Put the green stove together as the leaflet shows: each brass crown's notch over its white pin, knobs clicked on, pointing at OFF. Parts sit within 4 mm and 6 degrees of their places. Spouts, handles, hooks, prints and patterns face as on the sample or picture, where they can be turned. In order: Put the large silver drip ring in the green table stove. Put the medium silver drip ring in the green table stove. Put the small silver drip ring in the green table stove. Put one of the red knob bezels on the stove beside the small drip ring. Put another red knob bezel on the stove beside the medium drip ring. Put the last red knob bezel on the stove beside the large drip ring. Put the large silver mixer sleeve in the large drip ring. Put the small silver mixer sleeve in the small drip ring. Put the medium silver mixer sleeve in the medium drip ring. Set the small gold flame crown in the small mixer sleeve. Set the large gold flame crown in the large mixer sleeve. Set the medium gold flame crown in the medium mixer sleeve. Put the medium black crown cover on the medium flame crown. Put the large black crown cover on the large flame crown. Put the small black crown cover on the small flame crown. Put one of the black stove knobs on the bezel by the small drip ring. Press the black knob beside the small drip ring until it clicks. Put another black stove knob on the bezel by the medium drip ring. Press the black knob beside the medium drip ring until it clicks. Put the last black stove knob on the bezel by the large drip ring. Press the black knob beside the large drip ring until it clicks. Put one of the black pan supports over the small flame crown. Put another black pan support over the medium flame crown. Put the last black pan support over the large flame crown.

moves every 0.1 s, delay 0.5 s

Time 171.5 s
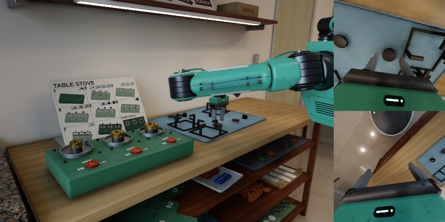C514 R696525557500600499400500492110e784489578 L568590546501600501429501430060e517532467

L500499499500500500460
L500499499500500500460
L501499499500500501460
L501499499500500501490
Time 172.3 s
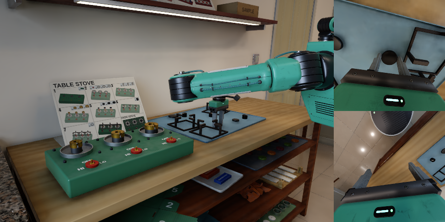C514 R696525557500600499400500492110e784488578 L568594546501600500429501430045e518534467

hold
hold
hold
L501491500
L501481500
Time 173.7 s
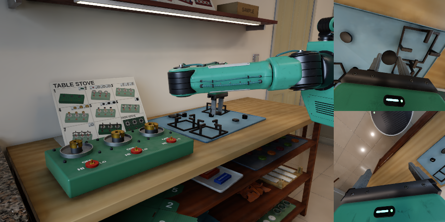C514 R696525557500600499400500492110e784488578 L564575543500600501429500430045e517527464

L458495463
L457496463
L457497463
L457496462
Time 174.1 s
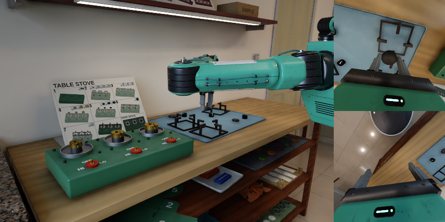C514 R696525557500600499400500492110e784488578 L547568528500600501428501430045e516522443

L458496462e514494467
L457496462500500500500e514496472
L457496463e513498475
L457496463e512494480
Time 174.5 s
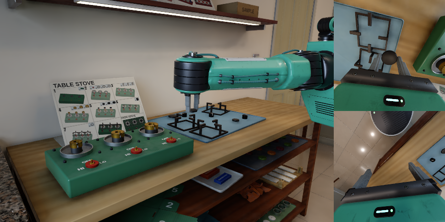C514 R696525557500600499400500492110e784488578 L529567513500600501428501430045e520517422

L458496463e511495482
L458496462e509497486
L458496463
L458496463
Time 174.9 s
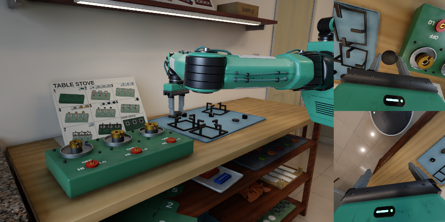C514 R696525557500600499400500492110e784489578 L510566498501600501428501430045e527514407

L458496462
L458497463
L458498463
L459501464
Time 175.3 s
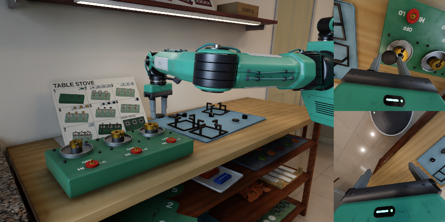C514 R696525557500600499400500492110e784489578 L492565483501600501428501430045e532512398

L463503467e495505506
L474507476e495505506
L484508486
L494505495
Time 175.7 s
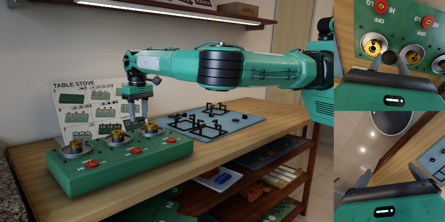C514 R696525557500600499400500492110e784488578 L474564467501600501428501430045e534511395

hold
hold
hold
L501498499
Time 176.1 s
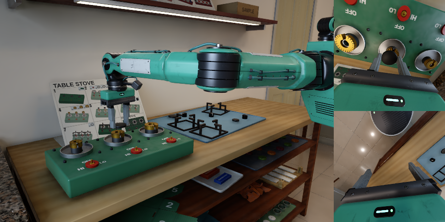C514 R696525557500600499400500492110e784489578 L460567455501600501428501430045e533512397

hold
L501499499
L502501499
L502503499
L501504499
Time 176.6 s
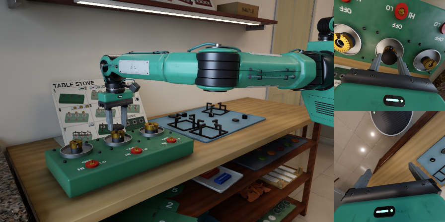C514 R696525557500600499400500492110e784489578 L459568455500600501428501430045e533512397

L501504500
L501504500
L502502500499500500515
L501500499
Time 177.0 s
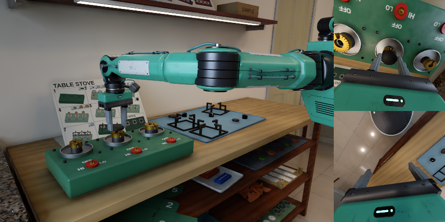C514 R696525557500600499400500492110e784489578 L458568455500600501428501430045e533512397

hold
hold
hold
hold
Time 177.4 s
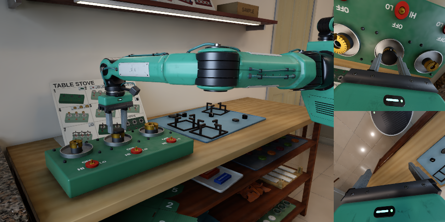C514 R696525557500600499400500492110e784489578 L458571455500600501428501430045e533512397

hold
L502498500
hold
hold
L502498499
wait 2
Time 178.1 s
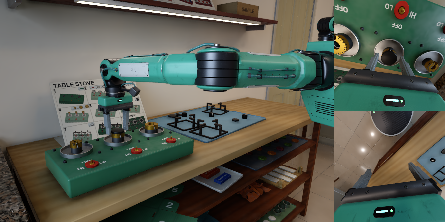C514 R696525557500600499400500492110e784489578 L458571455500600500428500430060e532512397

L501491500
L502482502
L505474510
L509471521
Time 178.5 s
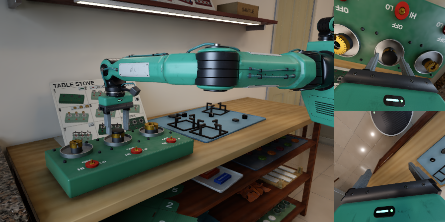C514 R696525557500600499400500492110e784489578 L459571455500600500428500430060e533512397

L515477535
L519487544
L521497550500501500500
L521503551
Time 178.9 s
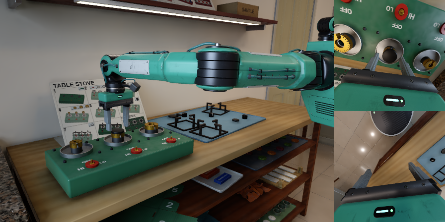C514 R696525557500600499400500492110e784489578 L459567455500600500428500430060e533512397

L521507552501501500500
L521508551501501500508
L521509550
L521510549500501500500
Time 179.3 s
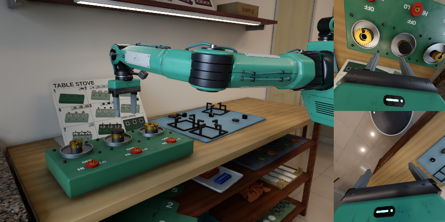C514 R696525557500600499400500492110e784489578 L465559471500600500428500430060e530512402

L521510550
L521510550501502501500
L521510550
L521510550500501500500
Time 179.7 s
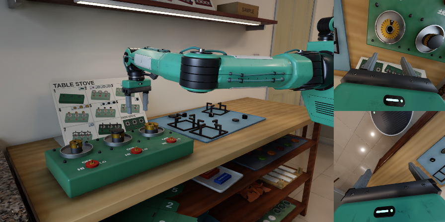C514 R696525557500600499400500492110e784489578 L474562492500600500427501431068e524514412

L521510551500501500500e491508543
L521510550
L521509550
L521510550501501500500
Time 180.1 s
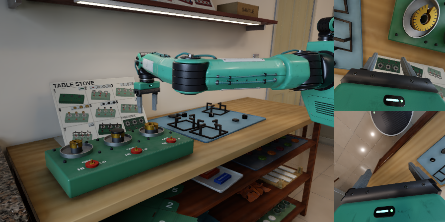C514 R696525557500600499400500492110e784488578 L482567513500600501426500433068e519518425

L521510551
L520510550500501500500
L521510550500501500500
L521511550501502501500
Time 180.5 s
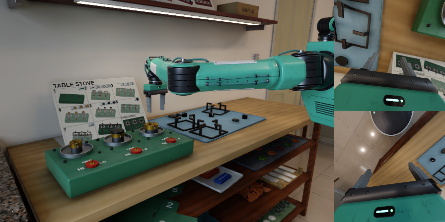C514 R696525557500600499400500492110e784489578 L491572534500600500425500434068e516522442

L521512549
L521513549e513506549
L519514546500501500500e515504548
L517515541
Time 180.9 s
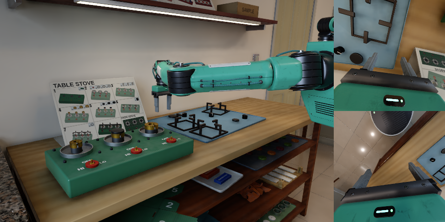C514 R696525557500600499400500492110e784488578 L499577556501600500424501434068e516526461

L513515529
L507512517
L503507506
hold
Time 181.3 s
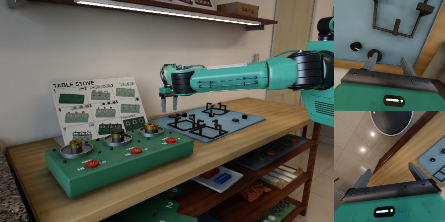C514 R696525557500600499400500492110e784488578 L507582576500600501423501436068e520529481

hold
hold
L501504499
L501508499
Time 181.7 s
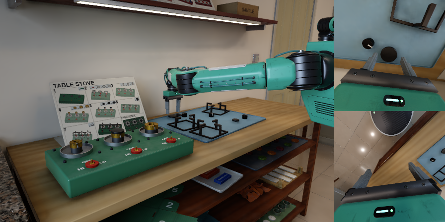C514 R696525557500600499400500492110e784488578 L512589588500600500423501436068e525531494

L500509499
L500506500
L501504500
L501503499
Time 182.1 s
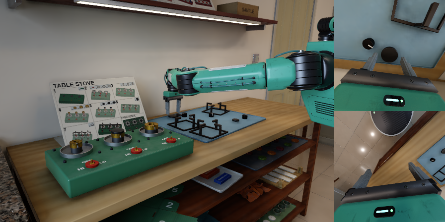C514 R696525557500600499400500492110e784488578 L512589588500600501423501436068e526532494

L500502499
hold
L501499499
L501499499500500500460
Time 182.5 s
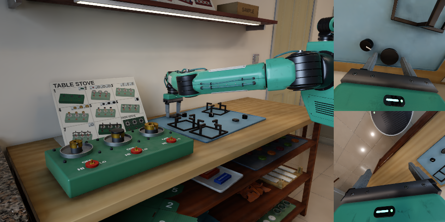C514 R696525557500600499400500492110e784488578 L512593588500600501423501436068e526533494

L501499499500500500460
L501499499500500500460
L501499499500500500490
L501499499500500500490
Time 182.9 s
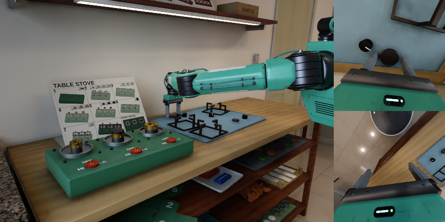C514 R696525557500600499400500492110e784488578 L512594588500600501423501436068e526534495

L500499499500500500490
hold
hold
hold
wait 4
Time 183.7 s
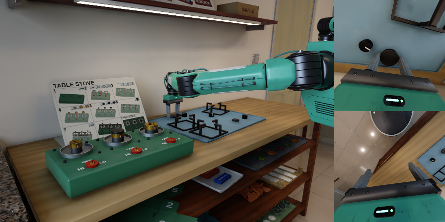C514 R696525557500600499400500492110e784488578 L512594588500600501423501436054e526534494

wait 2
L501491499
L500482497
L498469489
L496462477
L493463464
L491471454e485487459
L489479448e486489452
L489484445e488490452
L490488444
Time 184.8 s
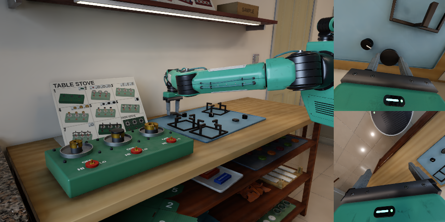C514 R696525557500600499400500492110e784488578 L511588586500600500423500436054e525532492

L489489444
L489491444
L489492444
L489491444
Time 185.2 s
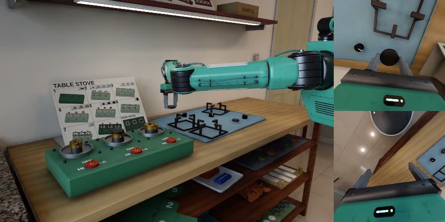C514 R696525557500600499400500492110e784488578 L507575569500600501423501436054e518526475

L489491444
L489491444
L489491445
L489492445
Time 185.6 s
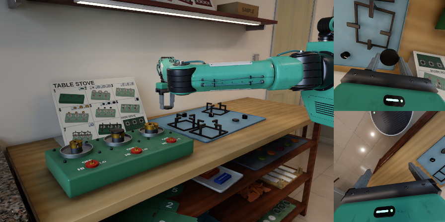C514 R696525557500600499400500492110e784489578 L502571546500600501423501436054e516524453

L489492444
L490493444
L490494445
L490497448e519491464
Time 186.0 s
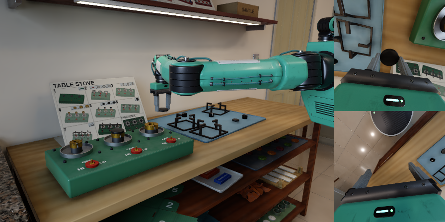C514 R696525557500600499400500492110e784489578 L497569523500600501423500436054e518520431

L490499451e518495469
L493503464
L496506477
L499504490499500500500
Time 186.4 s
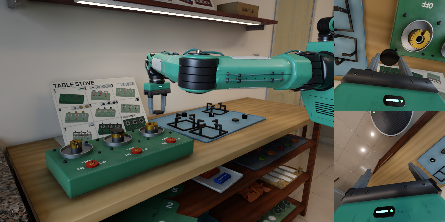C514 R696525557500600499400500492110e784489578 L492566500500600501423500436054e525514412

hold
hold
hold
hold
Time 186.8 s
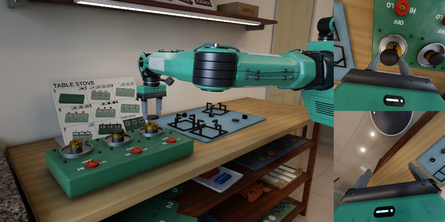C514 R696525556500600499400500492110e784488578 L487566481500600501423501436054e532511398

hold
L502501499
L503503499501500500500
L502504499
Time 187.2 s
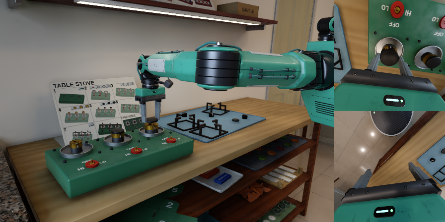C514 R696525557500600499400500492110e784489578 L487568478500600500423500436054e533511397

L502504500
L501504500
L501504500500500500515
hold
L502499499
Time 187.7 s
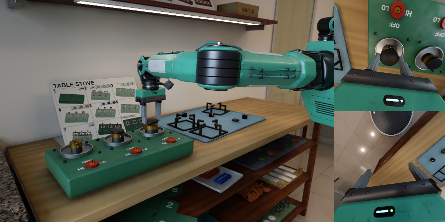C514 R696525557500600499400500492110e784489578 L487569478500600501423501436054e533511396

hold
hold
hold
L501491500
